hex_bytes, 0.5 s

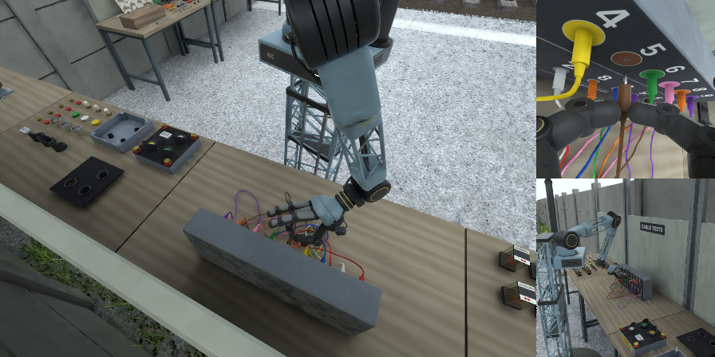R 54 696 325, -79 51 -33, -60 -74 30, 6, tips 0 -17 159, 30 96 176, 0 12 161, -30 92 178. Camera 855, -2 78 62, 100 3 0

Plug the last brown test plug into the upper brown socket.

8647F885D8157EE7F8FFF80080080080080080080080080080082D7E2
